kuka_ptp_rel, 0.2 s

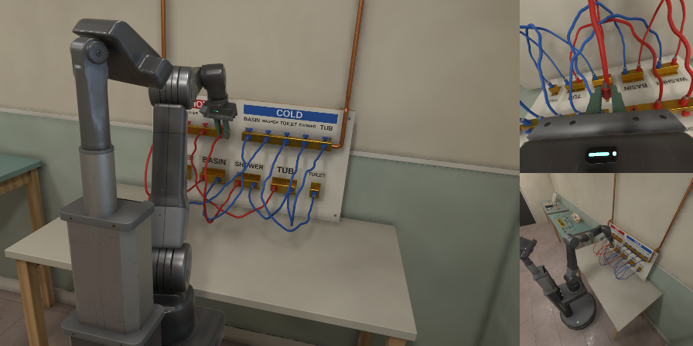R joints -14 22 62 -8 76 22, 620 43 1176, 35 -5 -94, 13 99 0, 16. Torso joints 397. Base. Camera -701 -380 1531, 92 19 -34, 23 -97 6

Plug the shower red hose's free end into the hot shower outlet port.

PTP_REL {A1 -2.58, A2 5.25, A3 -5.49, A4 -0.15, A5 -0.08, A6 -0.63}
GRIP(0.3)
